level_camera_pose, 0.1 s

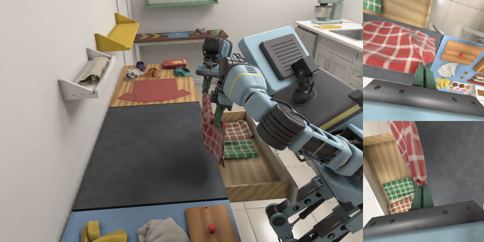R 88 510 1255, -19 97 -13, -98 -20 -7, 3. L 108 514 965, -24 97 -2, 7 0 -100, 4. Base. Camera 1600, -2 46 89, 100 4 0
R522628564481597487402480493003 L527629491476597498507500400004 B500500500

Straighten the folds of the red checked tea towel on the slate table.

R522628565481597487402480493000 L527629491476597498507500400000
